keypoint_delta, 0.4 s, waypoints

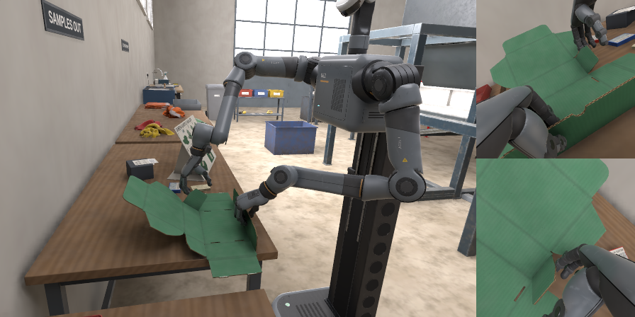R -138 471 1100, 40 91 9, -89 41 -18, 72, tips 17 3 123, 28 91 125, 6 91 125, -17 91 121. L 42 511 944, -6 96 26, 99 3 14, 0, tips 17 -33 122, 23 -47 123, 6 -47 122, -12 -46 120. Base. Camera 563, 1 30 95, 100 -4 0

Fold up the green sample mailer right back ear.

R537521463467525492467497491t500499500i500497500m500500500r500500500 L499510500504501499504501499t503479492i499512494m500503499r500501500 B500500500
